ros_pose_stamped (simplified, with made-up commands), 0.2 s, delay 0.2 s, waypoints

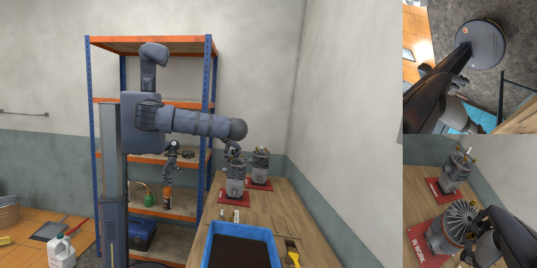R 522 78 256, 0 0 -100, 99 15 0, 9, tips 18 30 106, 18 63 107, 6 44 64, -10 41 57, -22 41 52. L 198 149 119, 26 -88 -40, 57 -20 80, 96, tips 15 12 123, 21 -106 124, 4 -106 125, -13 -107 122, -28 -104 102. Base. Camera 116 -969 602, 20 96 -18, 98 -19 5
right_pose: {position: {x: 0.5216, y: 0.0784, z: 0.2561}, orientation: {x: 0.651, y: 0.759, z: -0.002, w: 0.002}}
right_gripper: {position: 0.0088}
right_thumb: {thumb_x: 0.0180, thumb_y: 0.0296, thumb_z: 0.1062}
right_index: {index_x: 0.0183, index_y: 0.0626, index_z: 0.1072}
right_middle: {middle_x: 0.0064, middle_y: 0.0443, middle_z: 0.0644}
right_ring: {ring_x: -0.0097, ring_y: 0.0415, ring_z: 0.0571}
right_little: {little_x: -0.0220, little_y: 0.0406, little_z: 0.0522}
left_pose: {position: {x: 0.1983, y: 0.1492, z: 0.1191}, orientation: {x: 0.772, y: 0.326, z: -0.061, w: 0.542}}
left_gripper: {position: 0.0960}
left_thumb: {thumb_x: 0.0151, thumb_y: 0.0120, thumb_z: 0.1231}
left_index: {index_x: 0.0211, index_y: -0.1057, index_z: 0.1242}
left_middle: {middle_x: 0.0040, middle_y: -0.1062, middle_z: 0.1253}
left_ring: {ring_x: -0.0125, ring_y: -0.1069, ring_z: 0.1216}
left_little: {little_x: -0.0281, little_y: -0.1044, little_z: 0.1022}
base: {forward: 0.0000, left: 0.0000, turn_left: 0.000}

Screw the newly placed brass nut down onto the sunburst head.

right_pose: {position: {x: 0.5214, y: 0.0795, z: 0.2567}, orientation: {x: 0.316, y: 0.949, z: -0.003, w: -0.001}}
right_gripper: {position: 0.0091}
right_thumb: {thumb_x: 0.0179, thumb_y: 0.0292, thumb_z: 0.1060}
right_index: {index_x: 0.0173, index_y: 0.0646, index_z: 0.1072}
right_middle: {middle_x: 0.0064, middle_y: 0.0436, middle_z: 0.0734}
right_ring: {ring_x: -0.0097, ring_y: 0.0397, ring_z: 0.0652}
right_little: {little_x: -0.0215, little_y: 0.0397, little_z: 0.0572}
left_pose: {position: {x: 0.1986, y: 0.1499, z: 0.1199}, orientation: {x: 0.772, y: 0.324, z: -0.060, w: 0.543}}
base: {forward: 0.0001, left: 0.0000, turn_left: 0.001}
